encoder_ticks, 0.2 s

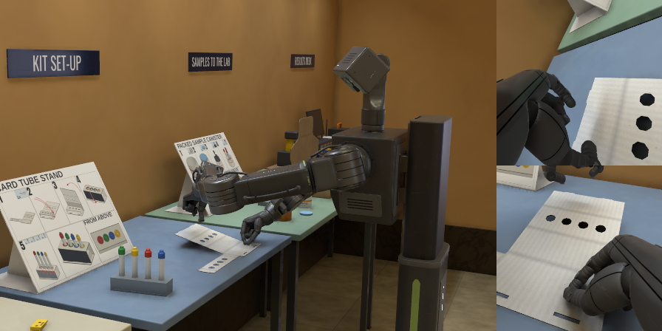R joints 61 55 -93 124 17 -41 109, 449 -72 11, 1 59 -80, 100 -1 1, 0, tips 16 35 103, 15 44 103, 6 37 57, -8 35 50, -18 34 46. L joints 74 23 -82 86 56 -52 24, 602 -19 79, 12 -2 -99, -73 68 -10, 29, tips 13 -11 91, 13 -68 91, 5 -37 62, -9 -34 55, -18 -33 50. Torso joints 663. Base. Camera -376 1854 605, 39 -91 -16, -92 -40 2
2737,2678,984,3460,2246,1582,3292,0,16,35,103,15,44,103,6,37,57,-8,35,50,-18,34,46,2895,2308,1119,3021,2685,1455,2323,29,13,-11,91,13,-68,91,5,-37,62,-9,-34,55,-18,-33,50,663,0,0,2048

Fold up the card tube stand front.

2731,2672,981,3452,2241,1582,3294,0,13,38,102,15,41,103,6,37,57,-9,35,50,-18,34,45,2892,2262,1143,2933,2734,1431,2362,30,13,-10,91,13,-69,91,5,-36,62,-9,-34,55,-18,-33,50,662,0,0,2048
